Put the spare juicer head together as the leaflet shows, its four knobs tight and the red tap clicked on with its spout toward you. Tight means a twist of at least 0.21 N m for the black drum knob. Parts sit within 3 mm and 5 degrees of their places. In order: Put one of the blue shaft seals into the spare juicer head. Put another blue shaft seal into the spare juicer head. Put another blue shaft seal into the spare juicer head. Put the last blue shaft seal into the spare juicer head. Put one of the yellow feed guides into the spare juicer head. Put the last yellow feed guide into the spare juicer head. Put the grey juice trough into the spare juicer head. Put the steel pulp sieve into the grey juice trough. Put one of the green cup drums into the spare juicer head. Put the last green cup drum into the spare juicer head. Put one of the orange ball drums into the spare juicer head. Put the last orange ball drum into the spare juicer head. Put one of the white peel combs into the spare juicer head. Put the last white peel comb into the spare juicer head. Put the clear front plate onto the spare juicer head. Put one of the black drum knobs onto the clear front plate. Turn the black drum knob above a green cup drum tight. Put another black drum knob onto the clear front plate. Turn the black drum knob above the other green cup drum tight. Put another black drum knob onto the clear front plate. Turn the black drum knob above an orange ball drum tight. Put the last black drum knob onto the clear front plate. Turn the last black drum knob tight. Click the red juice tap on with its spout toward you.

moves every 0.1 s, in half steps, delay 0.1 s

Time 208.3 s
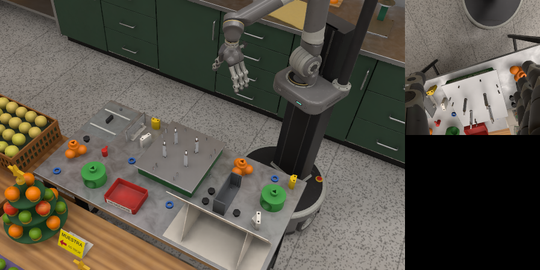C545 R540801644500600500564500423152t500408676i530590678m500590678r470590678e628693666

hold
R506488492501506499500
R514468480503514494500
R525444465504522490500
R532424452506532486500
R536412445506538483500
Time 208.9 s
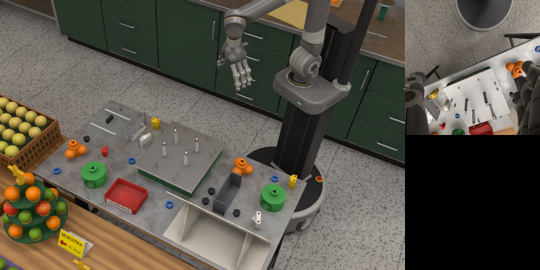C545 R545789637507600502550499413152t500408676i530590678m500590678r470590678e630693667

R539408443505540482500
R541406441503540480500
R541406441503540480500
R539408443502540479500
R539408443499540479500
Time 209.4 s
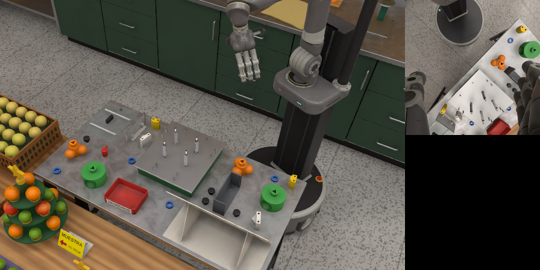C545 R557763621523597499513496401152t500408676i530590678m500590678r470590678e629693665

R539408443499540479500
R542408443496540479500
R542408443495540480500
R542408446492540480500
R541410447490538481500
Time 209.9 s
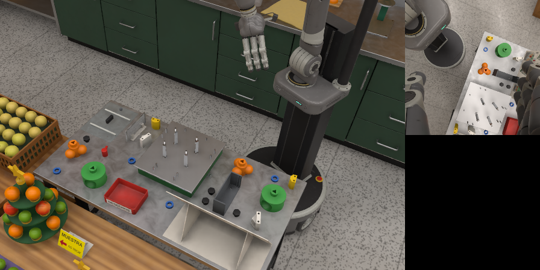C545 R568737605536592484474493404152t500408676i530590678m500590678r470590678e627693663

R539412448492536483500
R535424453490532484500
R529438461490528487500
R522454474493520490500
R514468483494514494500
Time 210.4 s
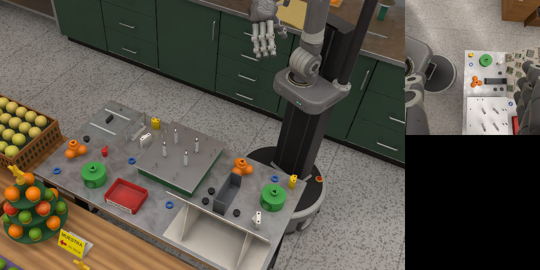C545 R577718593540586467447492415152t500408676i530590678m500590678r470590678e628693664

R507482490497508497500
R503492497
R500498500499500499500
hold
hold
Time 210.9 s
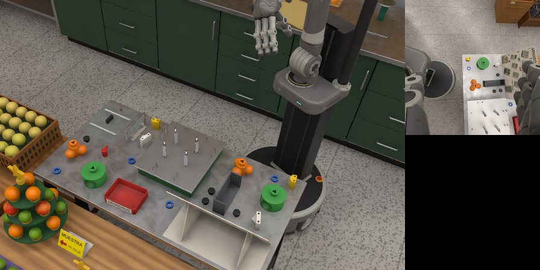C545 R578715591540584464444491417152t500408676i530590678m500590678r470590678e629693664

B500500497
B501500489
B501500478
B501500468
R499500501 B502500459
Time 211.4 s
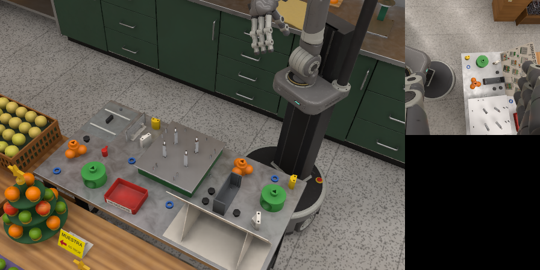C545 R572715595538584462439491421152t500408676i530590678m500590678r470590678e628693665

R499500501 B503500450
B503500441
B504500435
R500500503 B504500429
R499500501500502500500 B504500425
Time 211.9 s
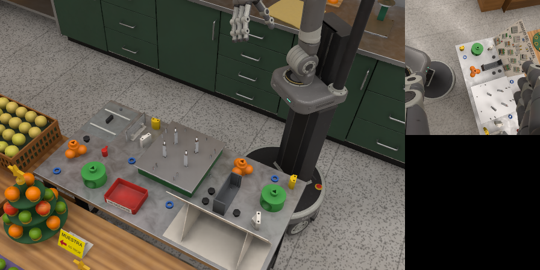C545 R554715613528584454423491437152t500408676i530590678m500590678r470590678e624693668

B504500423
B504500423
B504500423
B504500425
B504500429
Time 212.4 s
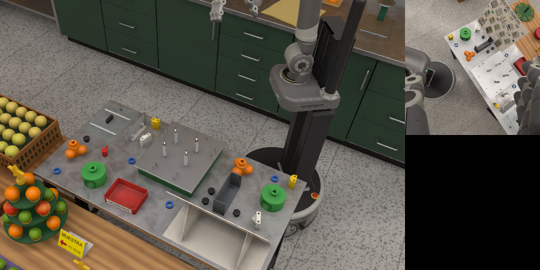C545 R538715641513584448407491463152t500408676i530590678m500590678r470590678e621693672

B503500434
B503500440
B503500447
B503500456
B502500466
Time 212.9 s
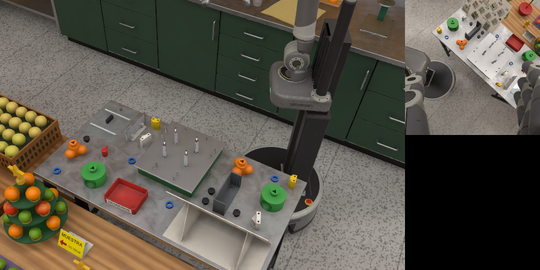C545 R532715664501584446402491484152t500408676i530590678m500590678r470590678e620693677

B501500476
R501500496 B501500486
R501500496500498500500 B502500496
B508500503
B518500509
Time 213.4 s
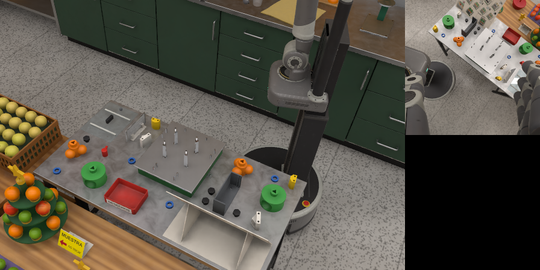C545 R530715669499584446401491488152t500408676i530590678m500590678r470590678e618693678

B529500513
R493502501 B539500516
B547501520
B554501524
B559501525
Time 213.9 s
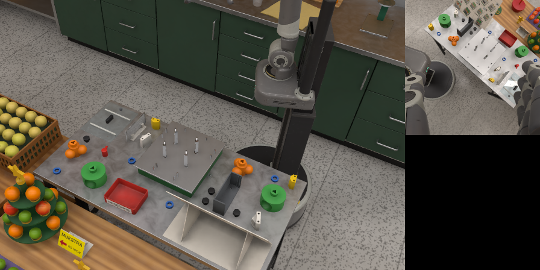C545 R508715664503584446402491481152t500408676i530590678m500590678r470590678e595693679

B563501527
R499500499 B565502529
B565502529
B563502526
B560501524
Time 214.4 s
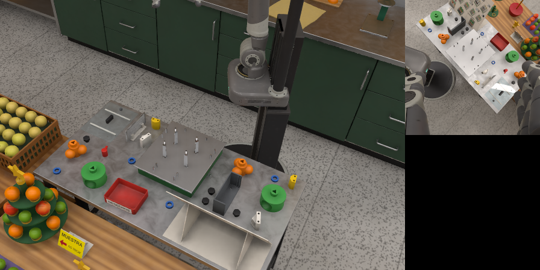C545 R474715654509584447405491471152t500408676i530590678m500590678r470590678e559693679

B555501522
B547501521
B539501518
B530501513
B520500508
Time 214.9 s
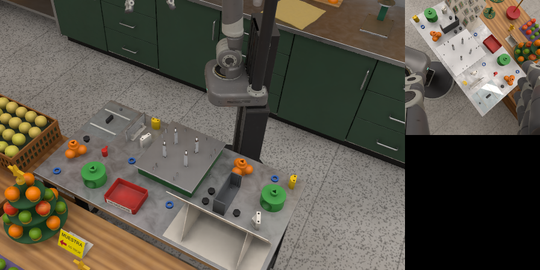C545 R451715645513584448407492463152t500408676i530590678m500590678r470590678e535693676

R503500503
B501500505
B498500516
B498500528
R499500496 B497500539
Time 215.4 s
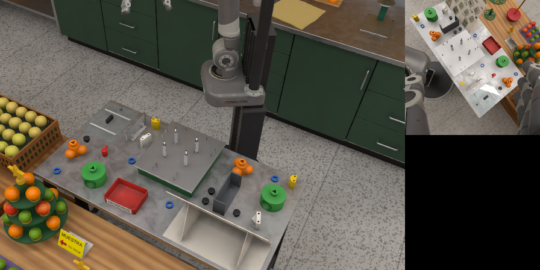C545 R452715641515584448409491459152t500408676i530590678m500590678r470590678e533693675

B496500549
B496500559
B495500566
B495500571
B495500574
